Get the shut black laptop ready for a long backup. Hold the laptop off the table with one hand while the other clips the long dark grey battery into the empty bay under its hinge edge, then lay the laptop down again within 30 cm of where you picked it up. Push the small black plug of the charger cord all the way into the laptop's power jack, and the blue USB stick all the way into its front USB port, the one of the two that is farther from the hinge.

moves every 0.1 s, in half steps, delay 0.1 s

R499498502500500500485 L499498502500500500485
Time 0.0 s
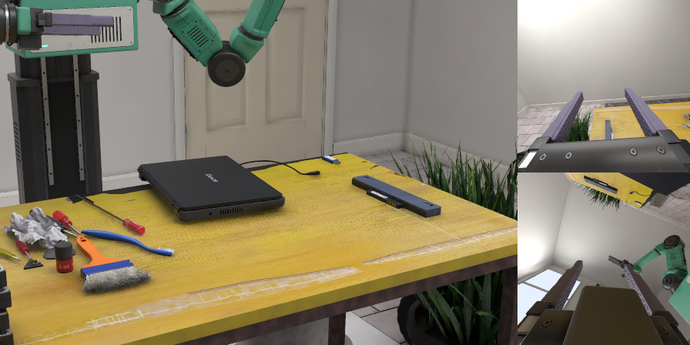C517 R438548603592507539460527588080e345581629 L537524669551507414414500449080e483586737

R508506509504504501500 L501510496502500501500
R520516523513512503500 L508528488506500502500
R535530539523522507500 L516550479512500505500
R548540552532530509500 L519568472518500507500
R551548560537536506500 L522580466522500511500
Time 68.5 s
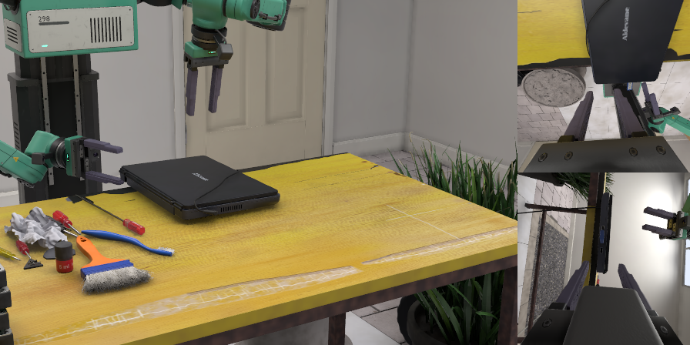C517 R432627661580499441500400501055e327590671 L473599663489597520415501447040e508551716

hold
hold
hold
hold
hold
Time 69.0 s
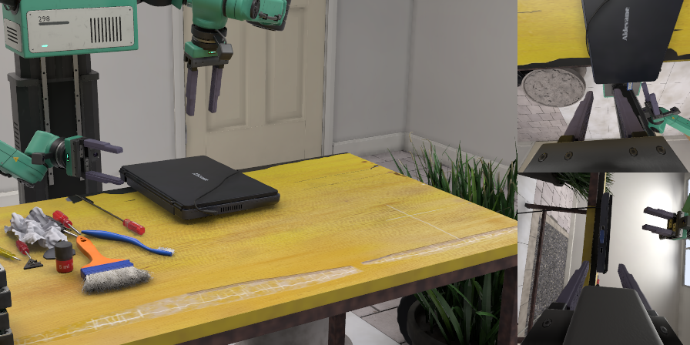C517 R432627661580499441500400501055e327590671 L473599663489597520415501447040e508551716

done
